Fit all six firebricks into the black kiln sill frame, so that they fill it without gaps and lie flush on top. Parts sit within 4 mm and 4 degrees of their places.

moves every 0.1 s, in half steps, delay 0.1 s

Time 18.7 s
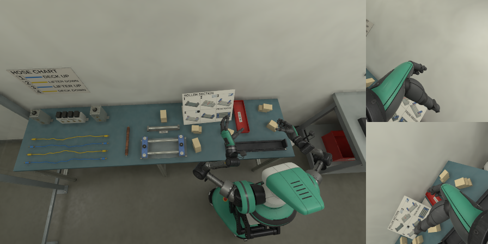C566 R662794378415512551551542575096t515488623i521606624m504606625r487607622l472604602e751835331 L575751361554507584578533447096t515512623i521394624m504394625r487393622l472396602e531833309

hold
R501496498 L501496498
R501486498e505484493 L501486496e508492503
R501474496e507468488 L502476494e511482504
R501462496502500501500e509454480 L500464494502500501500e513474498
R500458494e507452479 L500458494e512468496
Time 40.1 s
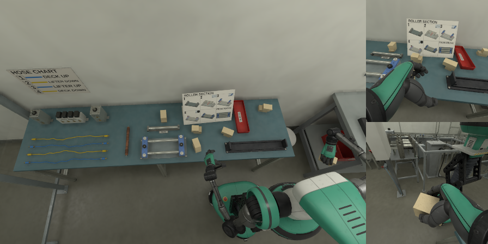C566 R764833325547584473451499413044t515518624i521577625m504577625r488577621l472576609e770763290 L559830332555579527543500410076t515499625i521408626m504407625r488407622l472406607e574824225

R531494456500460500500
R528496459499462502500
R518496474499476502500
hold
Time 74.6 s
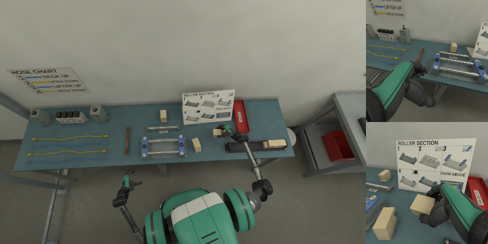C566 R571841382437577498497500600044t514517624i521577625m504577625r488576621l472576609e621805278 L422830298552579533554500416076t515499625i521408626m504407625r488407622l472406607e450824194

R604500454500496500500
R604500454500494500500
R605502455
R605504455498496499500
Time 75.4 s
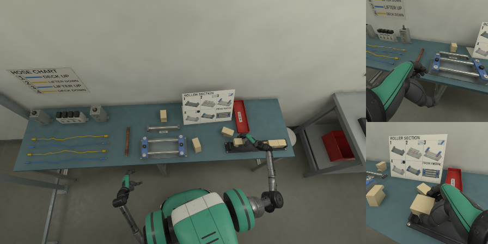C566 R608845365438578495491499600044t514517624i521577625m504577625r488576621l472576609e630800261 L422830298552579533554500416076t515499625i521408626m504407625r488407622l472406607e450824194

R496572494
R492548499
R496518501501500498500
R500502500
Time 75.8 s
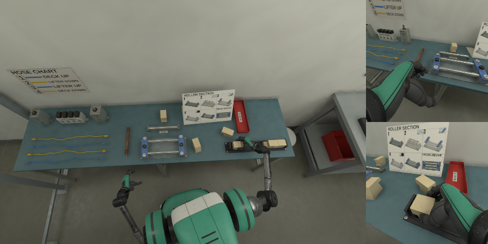C566 R608857364437578494491500600044t514517624i521577625m504577625r488576621l472576609e625806263 L422830298552579533554500416076t515499625i521408626m504407625r488407622l472406607e450824194

hold
hold
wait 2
R496500501
R491500501503502499500
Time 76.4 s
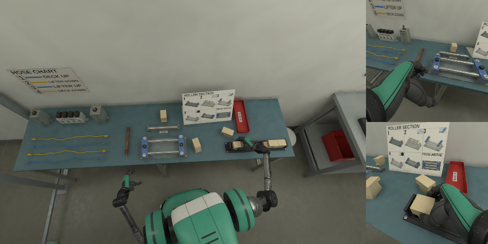C566 R608857364438578494491500600044t514517624i521577625m504577625r488576621l472576609e625806263 L422830298551579533554500416076t515499625i521408626m504407625r488407622l472406607e450824194

R489502500
R492504499t502530492i500484497m500493499l501498500
R494508500
R496510501
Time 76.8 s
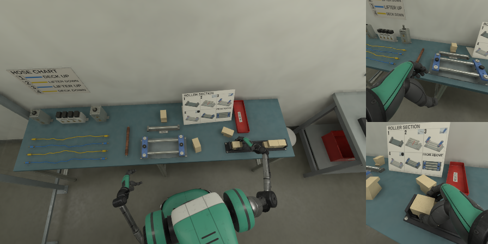C566 R607858364438578496491499600044t515517624i521577625m504577625r488576621l472576609e625807262 L422830298551579533554500416076t515499625i521408626m504407625r488407622l472406607e450824194

R497510501
R498510499
R496508499t501529492l500499500
R494508498
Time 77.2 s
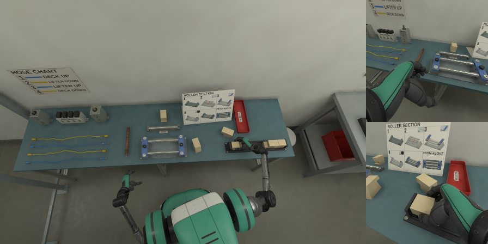C566 R606860365438578496491499600044t515517624i521577625m504577625r488576621l473575609e624808262 L422830298551579533554500416076t515499625i521408626m504407625r488407622l472406607e450824194

R492506499t502528493i500485497l499499500
R492506499
R492506499
R496506499
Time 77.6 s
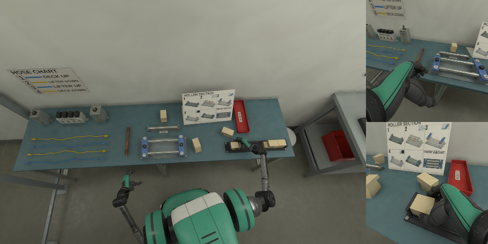C566 R605862365438578496491499600044t515517624i521577625m504577625r488576621l472575609e623809262 L422830298551579533554500416076t515499625i521408626m504407625r488407622l472406607e450824194

R496506499
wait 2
R498504499t501520496i499489498m500495499r500497500l500499500
R498502499t500506500i500497500m500499500r500499500
Rt500499500i500501500m500501500r500501500l500501500
Rt500499500i500502500m500502500r500502500l500502500
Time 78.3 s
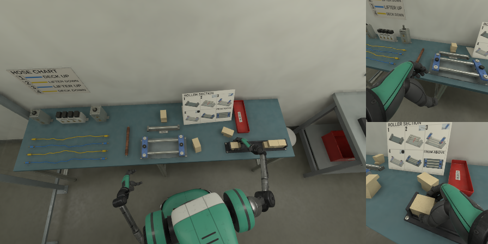C566 R605862365438578496491498600047t515515625i521577625m504577625r488577621l472575609e623809262 L422830298551579533554500416076t515499625i521408626m504407625r488407622l472406607e450824194

Rt500499500i500502500m500502500r500503500l500503500
Rt500498500i500502500m500503500r500503500l500503500
Rt500494500i500505500m500505500r500505500l500506500
Rt500496500m500503500r500503500
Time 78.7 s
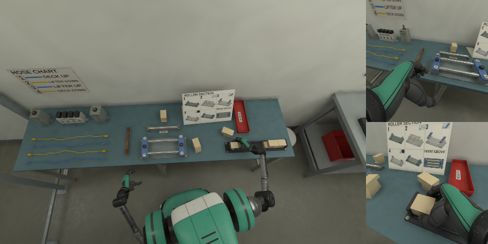C566 R604862365438578496491499600053t515512625i521581625m504581625r488581621l472580609e623809262 L422830298552579533554500416076t515499625i521408626m504407625r488407622l472406607e450824194

Rt500498500i500502500r500502500l500505500
hold
Rt500501500i500499500
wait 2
R502472501t500494500i500506500m500506500r500506500l500505499
R504444501502502501500t500490500i500510500m500510500r500511500l500509498
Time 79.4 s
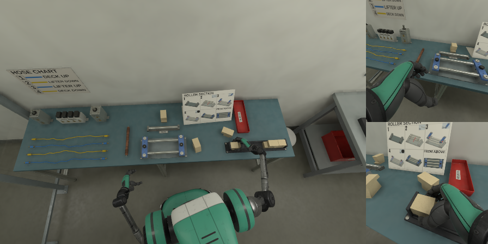C566 R604862365438578496491499600056t515511625i521582625m504582625r488582621l472585609e623809262 L422830298552579533554500416076t515499625i521408626m504407625r488407622l472406607e450824194

R496414499502504501500r500509500
R485406495500510500500
R459430489498522499500
R437468486498534499500
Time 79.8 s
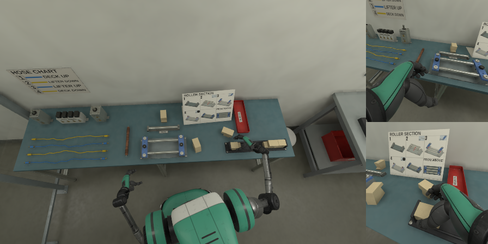C566 R603848364438578498495498600075t515502625i521592625m503592625r487592621l472594607e628804258 L422830298552579533554500416076t515499625i521408626m504407625r488407622l472406607e450824194

R421494482498540499500
R419498483500540500500
R415498482500540500500
R416498485500540500500
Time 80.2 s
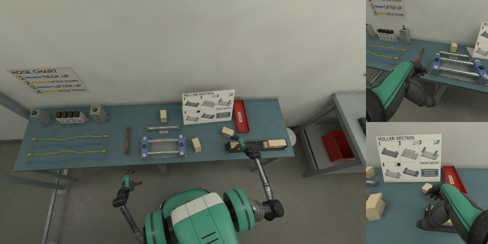C566 R587844361440579515523499597076t515501625i521592625m504592625r487593621l472594607e627806246 L422830298551579533554500416076t515499625i521408626m504407625r488407622l472406607e450824194

R416498485498540499500
R416500485498540499500
R414500484498540499500
R414498486499540497500
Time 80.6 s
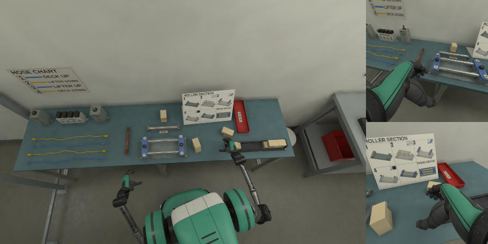C566 R573844358446579529546499589076t515501625i521592625m504592625r487593621l472594607e614817242 L422830298551579533554500416076t515499625i521408626m504407625r488407622l472406607e450824194

R416498487499540497500
R416500485499540497500e396536501
R414500484499540497500e424522515
R416500485499540497500e444516533
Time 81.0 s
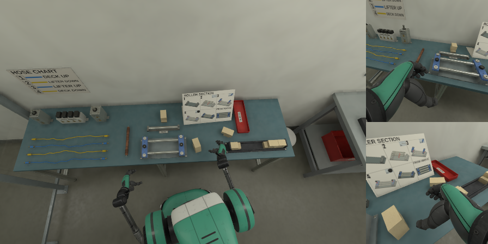C566 R557843356456579543570500571076t515501625i521592625m504592625r487593621l472594607e590828240 L422830298551579533554500416076t515499625i521408626m504407625r488407622l472406607e450824194

R418500485498540499500e450512546
R418500485498540499500e449510554
R416498485498538499500e444506561
R421498484499536497500e443502562
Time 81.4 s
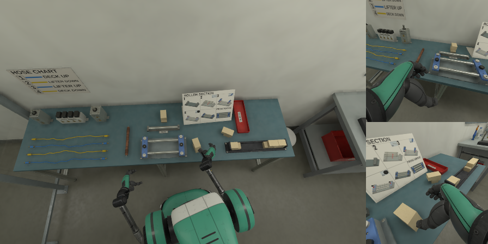C566 R541843353470579553587500548076t515501625i521592625m504592625r487593621l472594607e579831248 L422830298551579533554500416076t515499625i521408626m504407625r488407622l472406607e450824194

R448498490499524497500e461500543
R478500496500510500500
hold
hold
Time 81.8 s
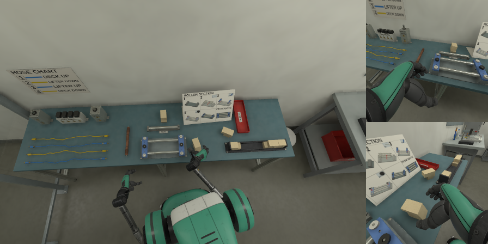C566 R530843351481580557595500532076t515501625i521592625m504592625r487593621l472594607e571831257 L422830298552579533554500416076t515499625i521408626m504407625r488407622l472406607e450824194

hold
hold
hold
R500522534e517494540
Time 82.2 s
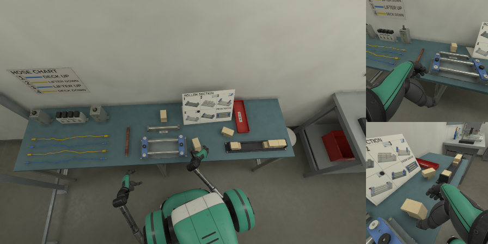C566 R530844351480580557595500532076t515501625i521592625m504592625r487593621l472594607e571831257 L422830298551579533554500416076t515499625i521408626m504407625r488407622l472406607e450824194

R501544568502498501500t500502500i500497500m500497500r500497500l500496502e535486579
R503558586503498499500t500504500i500495500m500495500r500495500e539480593
R504562576502498501500t500504500e520482567
R504566548m500499500e510488538
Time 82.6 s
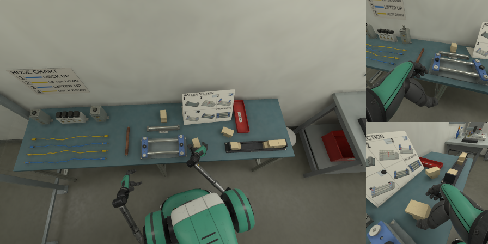C566 R530851362480579558594500533072t515503625i521590625m504590625r488590621l472591609e576829269 L422830298551579533554500416076t515499625i521408626m504407625r488407622l472406607e450824194

R500566519t501513500i500493500m500497500e513490522
R499558502t500502500i500498500m500499500e512494513
R503544499i500501500
R503524499t499495500
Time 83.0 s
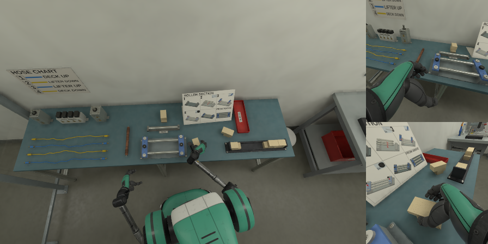C566 R530864368479579558594500533059t516511625i521584625m504586625r488588621l473589609e578827275 L422830298551579533554500416076t515499625i521408626m504407625r488407622l472406607e450824194

Ri500502500
Rt500499500
R500500500
hold
Rt500504500i500494500m500494500r500494500l500497500
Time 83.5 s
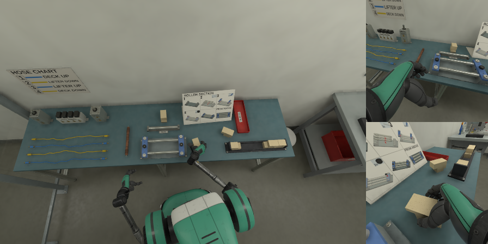C566 R530867368479579558594500533065t515506625i521587625m504587625r488588621l473589609e578827274 L422830298552579533554500416076t515499625i521408626m504407625r488407622l472406607e450824194

Rt500510500i500489500m500489500r500489500l500491500
Rt500511500i500488500m500488500r500488500l500492499
Rt500499500i500495500m500495500r500495500l499495498
Rt500498500r500495500l499500499
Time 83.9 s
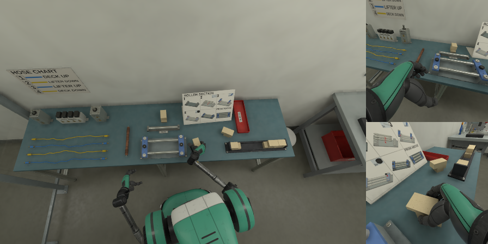C566 R530867368479579558594500533048t515514625i521577625m504576626r488576622l473579609e578827274 L422830298552579533554500416076t515499625i521408626m504407625r488407622l472406607e450824194

Rt501511498i500495499m500498499r500495500l500495500
Rt502525496i499488498m501494498r500496500l500495500
Rt502532493i499484497m501492498r500496499
Rt502529493r500495499
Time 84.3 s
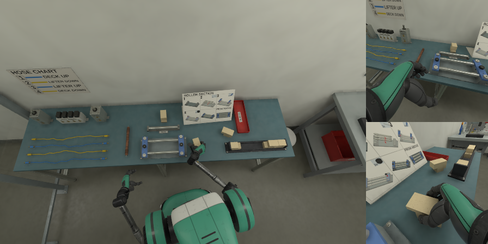C566 R530867368479579558594500534045t515515624i521575625m504575625r487574622l473574609e578827274 L422830298552579533554500416076t515499625i521408626m504407625r488407622l472406607e450824194

Rt502531492i500481496m500489498l500496500
hold
Rt501531492r501494499
Rt501531492
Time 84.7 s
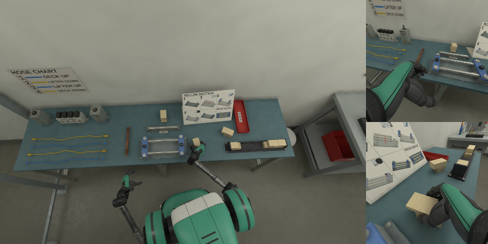C566 R530867368479579558594500533044t516515625i521575625m504574625r487573622l472572609e578827274 L422830298551579533554500416076t515499625i521408626m504407625r488407622l472406607e450824194

R500494500t500528494i499484497m500492498l500499500
R500470500t500525494i499486497r500496499
R500440500t499523495i500487497m500493498
R500410500t499521496i500489498m501494498r500497499
R506396500500498500500t499521496i500489498e513492517
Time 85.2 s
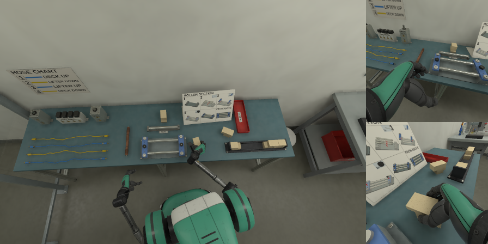C566 R530859368479579558594500533045t516514625i521574625m503574625r487573622l472572609e578827275 L422830298552579533554500416076t515499625i521408626m504407625r488407622l472406607e450824194

R533406501500488500500t500523496i500488498
R567432503500476500500t500525495i500487498m500493499
R596466500498466499500t500527494i500486497m500493498l501499500
R608486501500462500500e635464462
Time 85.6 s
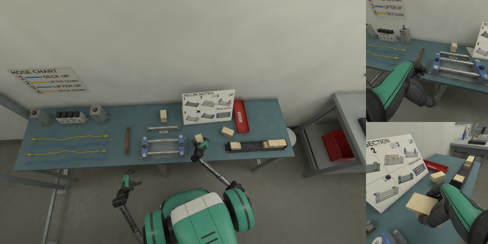C566 R536844368475579556591500541045t515514625i521574625m504574625r487573621l472572609e587825276 L422830298552579533554500416076t515499625i521408626m504407625r488407622l472406607e450824194

R613496500500460500500e642446455
R613498500500462500500e638428454
R611498498500462500500e631410456
R611498498500462500500
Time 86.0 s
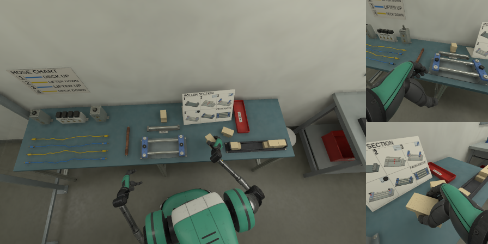C566 R557842368461579547576500564044t515515624i521574625m504574625r487573621l473572609e614815267 L422830298552579533554500416076t515499625i521408626m504407625r488407622l472406607e450824194

R613496500500460500500
R614494501500462500500
R614496501498462499500
R606496500498462499500e546386491
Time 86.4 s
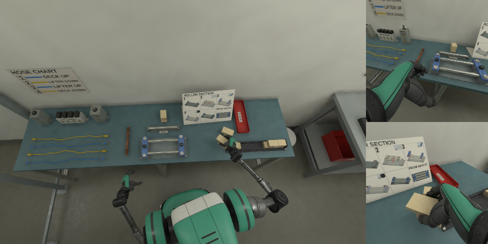C566 R578841367449579534555499583044t515515624i521574625m504574625r487573621l473572609e636792260 L422830298552579533554500416076t515499625i521408626m504407625r488407622l472406607e450824194

R587492502500468500500e525422496
R568492501502476501500e513448498
R555496501500482500500e508458507
R551498499500482500500e504474506
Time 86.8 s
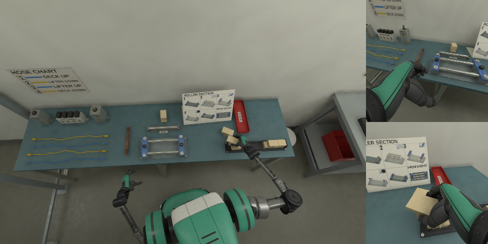C566 R595841367443579521534500594044t515515624i521574625m504574625r487573621l473572609e643774259 L422830298551579533554500416076t515499625i521408626m504407625r488407622l472406607e450824194

R555498501498480499500e499504496
R559498500500478500500e494538487
R558496500500476500500l499500500
R566500498500470500500
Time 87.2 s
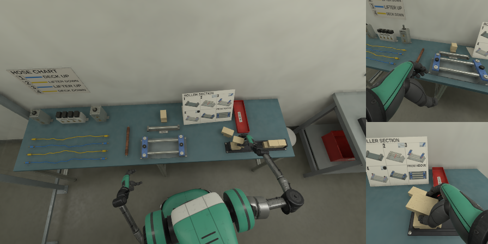C566 R606840367441580513522500598044t515515624i521574625m504574625r487573621l473572609e643773258 L422830298552579533554500416076t515499625i521408626m504407625r488407622l472406607e450824194

R581500499500464500500
R581512499502464501500
R562538499500470500500
R534562500500480500500
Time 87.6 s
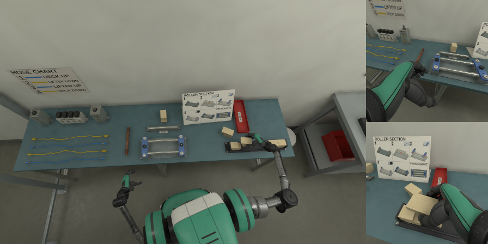C566 R624842366440580498497500600044t515515624i521574625m504574625r487573621l472572609e638784265 L422830298551579533554500416076t515499625i521408626m504407625r488407622l472406607e450824194

R506574502l501499500
R491562501e479534522
R491534501501500498500
R498508499
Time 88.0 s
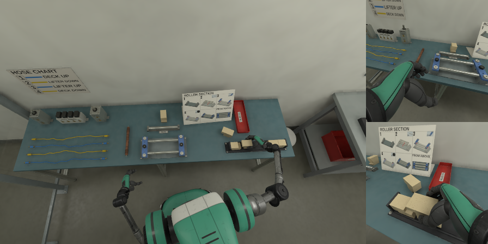C566 R626855366439579494491500600044t515515624i521574625m504574625r487573621l473572609e634791271 L422830298551579533554500416076t515499625i521408626m504407625r488407622l472406607e450824194

hold
hold
hold
hold
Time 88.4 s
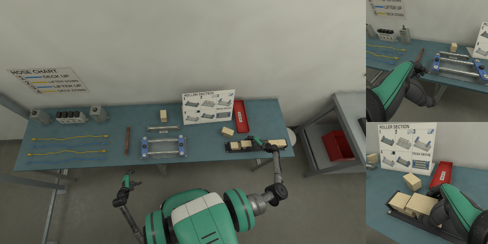C566 R626856366440580495491500600044t515515624i521574625m504574625r487573621l473572609e634791270 L422830298551579533554500416076t515499625i521408626m504407625r488407622l472406607e450824194

hold
R496502501
R494504500
R492506499503498499500
R492506499
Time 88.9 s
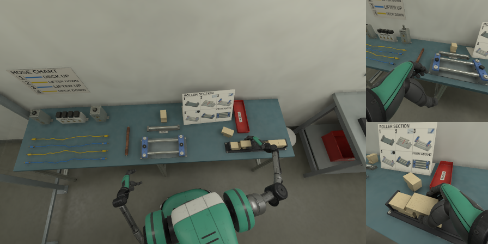C566 R625857366440580495491500600044t515515624i521574625m504574625r487573621l473572609e634791270 L422830298551579533554500416076t515499625i521408626m504407625r488407622l472406607e450824194

R491508501
R491508501
R494506500503500499500
R494506498
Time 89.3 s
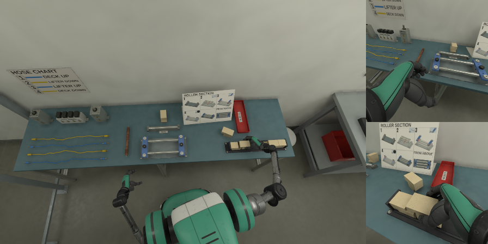C566 R623858366440580495490499600044t515515624i521574625m504574625r487573621l473572609e633793270 L422830298551579533554500416076t515499625i521408626m504407625r488407622l472406607e450824194

R496508499
R497510501
R497510501
R497510501
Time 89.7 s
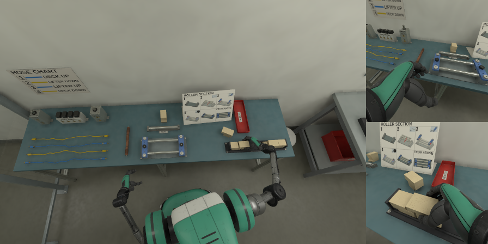C566 R623860366441581496490498599044t515515624i521574625m504574625r487573621l473572609e632794270 L422830298551579533554500416076t515499625i521408626m504407625r488407622l472406607e450824194

R496508499
R494506498
R492506499
R492504499
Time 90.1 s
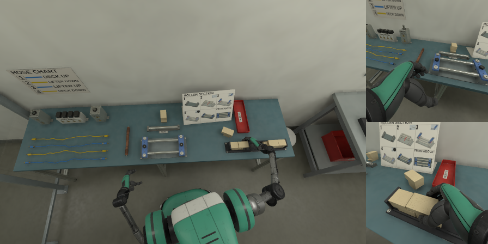C566 R622862366441580496490498599044t515515624i521574625m504574625r487573621l473572609e631795270 L422830298551579533554500416076t515499625i521408626m504407625r488407622l472406607e450824194

R494506500
R496506501
hold
R496504499
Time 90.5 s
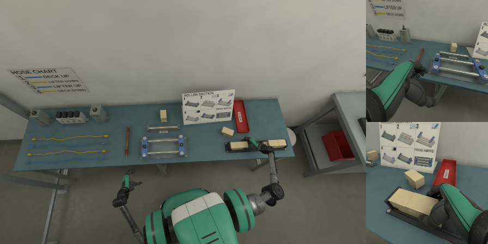C566 R621863366441580496490498599044t515514624i521574625m504574625r487573621l473572609e631796271 L422830298551579533554500416076t515499625i521408626m504407625r488407622l472406607e450824194

Rt501528494r501496499l499499500
hold
Rl500499500
Rt500514498i500493499m500496499r500498500
R496502499t500499500i500499500m500499500r499500500l501500500
Ri500501500m500501500r500501500l500501500
R497502497t500499500i500502500m500502500r500502500l500502500
Rt500499500i500502500m500503500r500503500l500503500
Rt500498500i500503500m500503500r500503500l500504500
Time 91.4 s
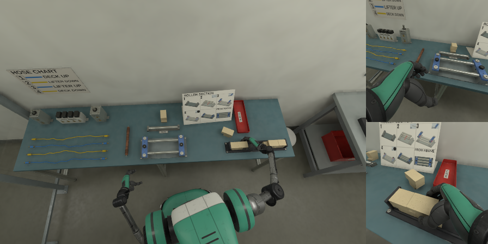C566 R621863366441581496490498599049t514512624i521576625m504575625r488575621l472573609e631796271 L422830298551579533554500416076t515499625i521408626m504407625r488407622l472406607e450824194

Rt500497500i500506500m500506500r500507500l500510500
Rt500499500
hold
Rt501501500l500502500
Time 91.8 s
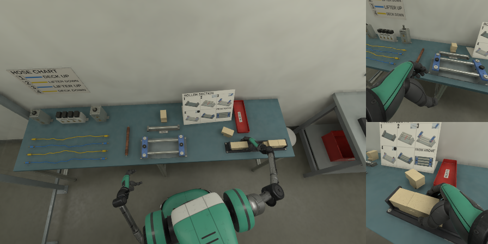C566 R621864366441581496490498599057t514510624i521582625m504581625r487581621l472583609e631796270 L422830298551579533554500416076t515499625i521408626m504407625r488407622l472406607e450824194

hold
hold
R504472501t500495500i500505500m500506500r500506500l500505500
R508444503t500490500i500510500m500510500r500511500l500507499
R509414503500506500500r500509500
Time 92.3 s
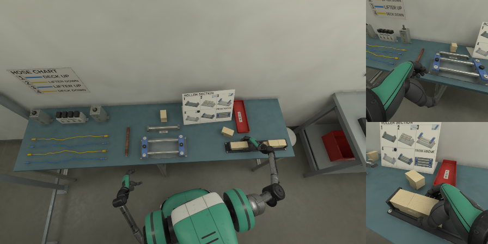C566 R621860366441581496490498599062t515508624i521586625m504586625r487586622l472589609e632795270 L422830298552579533554500416076t515499625i521408626m504407625r488407622l472406607e450824194

R508404503500512500500t500495500l500504499
R504426508499522502500e534438472
R500464511499532502500
R502490513499538502500
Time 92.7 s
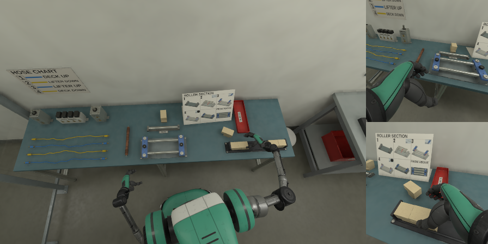C566 R622845368441580502501498600076t515501624i521592625m504592625r487593622l473592608e639783264 L422830298552579533554500416076t515499625i521408626m504407625r488407622l472406607e450824194

R503498514499540502500
R506498513499542502500
R504498512500540500500
R503498510500532500500e509460505
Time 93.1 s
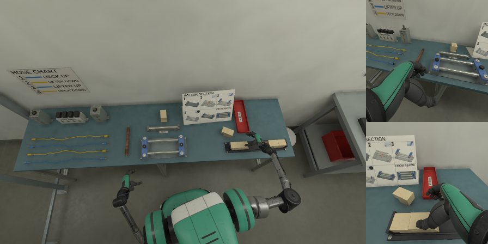C566 R622844371442580519529499596076t515501624i521592625m504592625r487593621l473592608e642777261 L422830298552579533554500416076t515499625i521408626m504407625r488407622l472406607e450824194

R501498509500524500500e505468510
R504498508500520500500e503472510
R500498506502520501500
R498500506501520503500
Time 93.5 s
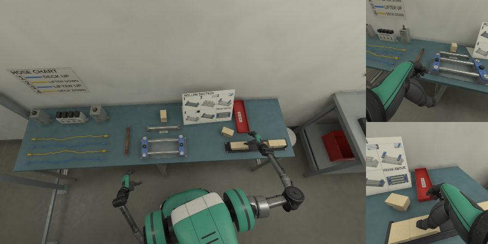C566 R622844373446579528545498590076t515501624i521592625m504592625r487593621l473592608e643769262 L422830298551579533554500416076t515499625i521408626m504407625r488407622l472406607e450824194

R495500507499520502500
R499498508499520502500
R499500508500522500500e495544479
R497504509500528500500e490556481
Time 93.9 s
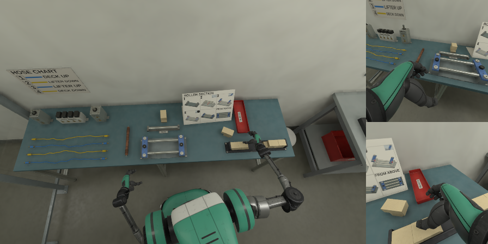C566 R622844375449579535556499583076t515501624i521592625m504592625r487593621l473592608e643771261 L422830298552579533554500416076t515499625i521408626m504407625r488407622l472406607e450824194

R493502512502536501500
R492500516501538503500
R492502516501540503500
R492500516500540500500e471562509
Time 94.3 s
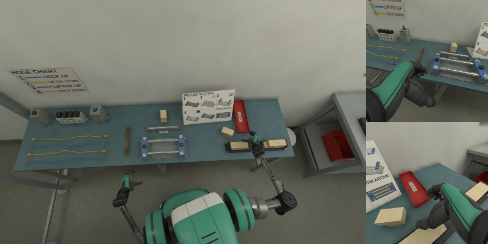C566 R622844378459578547575499566076t515501624i521592625m504592625r487593621l473592608e640784258 L422830298551579533554500416076t515499625i521408626m504407625r488407622l472406607e450824194

R493500514500540500500e471554515
R494498517502538501500e468548523
R494502517502540501500e465548526
R494500517500540500500
